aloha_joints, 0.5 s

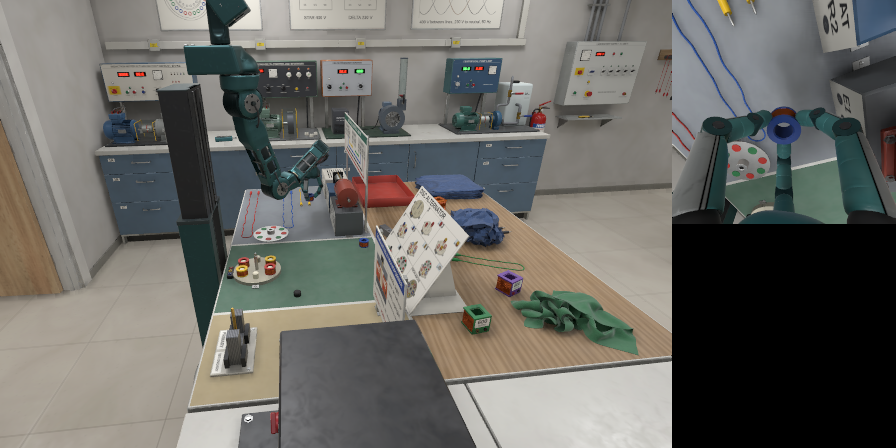R joints -40 12 108 47 -110 111, 301 289 123, -2 5 -100, 63 -77 -5, 33, tips 0 -25 152, 21 12 152, -22 13 152. Torso joints 792. Base. Camera 238 -1368 752, 10 90 -42, 99 -11 -1
[-0.690, 0.210, 1.883, 0.812, -1.928, 1.930, 0.23, 0.000, -0.025, 0.152, 0.021, 0.012, 0.152, -0.022, 0.013, 0.152, 0.792, 0.000, 0.000, 0.000]

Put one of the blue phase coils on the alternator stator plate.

[-0.440, -0.011, 2.197, 0.836, -1.908, 2.112, 0.12, 0.000, -0.005, 0.142, -0.004, -0.003, 0.137, 0.003, -0.002, 0.138, 0.792, 0.000, 0.000, 0.000]
